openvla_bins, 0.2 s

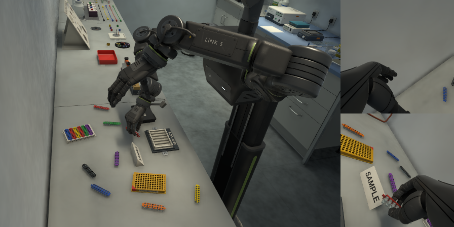R -149 77 1153, -12 82 56, -60 39 -70, 7, tips 12 30 104, 20 49 105, 5 49 105, -9 35 48, -18 34 44. L -105 -41 712, -12 82 56, 92 -12 37, 81, tips 13 10 103, 18 -89 104, 3 -90 105, -11 -90 102, -24 -88 86. Base. Camera 810, 12 -82 -56

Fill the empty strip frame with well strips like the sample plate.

102 129 151 130 117 120 0 128 128 128 128 128 128 128 128 128 128 128 128 128 129 127 128 128 128 128 128 128 255 128 128 128 128 128 128 128 128 128 128 128 128 128 128 128 128 128 128
